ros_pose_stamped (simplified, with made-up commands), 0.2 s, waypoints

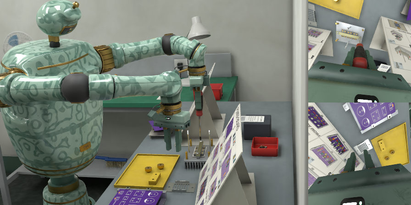R 545 6 174, -1 -1 -100, -100 -7 1, 25. L 461 331 213, 0 1 -100, -39 92 1, 29. Base. Camera 1336 -1172 754, -56 78 -29, 82 56 -8
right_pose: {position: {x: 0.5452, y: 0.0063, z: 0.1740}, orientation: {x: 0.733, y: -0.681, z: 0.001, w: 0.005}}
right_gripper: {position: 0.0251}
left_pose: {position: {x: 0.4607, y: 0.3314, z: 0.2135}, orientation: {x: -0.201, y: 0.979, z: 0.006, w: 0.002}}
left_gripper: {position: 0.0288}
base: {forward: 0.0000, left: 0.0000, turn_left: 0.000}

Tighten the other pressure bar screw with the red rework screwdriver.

right_pose: {position: {x: 0.5451, y: 0.0065, z: 0.1742}, orientation: {x: 0.732, y: -0.681, z: 0.002, w: 0.005}}
left_pose: {position: {x: 0.4604, y: 0.3314, z: 0.2136}, orientation: {x: -0.448, y: 0.894, z: 0.010, w: 0.002}}
left_gripper: {position: 0.0194}
base: {forward: 0.0001, left: -0.0002, turn_left: 0.000}
